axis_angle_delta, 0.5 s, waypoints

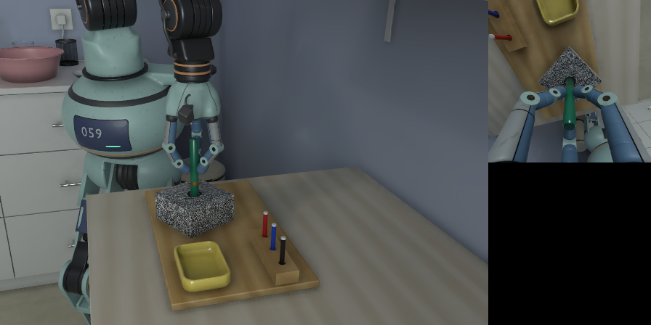R 371 334 120, 0 0 -100, -34 -94 0, 15, tips 0 -15 147, 13 8 147, -14 8 147. Base. Camera 1126 563 446, -91 -17 -38, -19 98 2

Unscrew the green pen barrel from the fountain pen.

position: -0.1 0.0 -0.2; gripper: 0.0; thumb: 0.0 1.3 -0.6; index: -1.6 -1.0 -0.9; middle: 1.4 -0.9 -0.8
base: 0.0 0.0 0.0
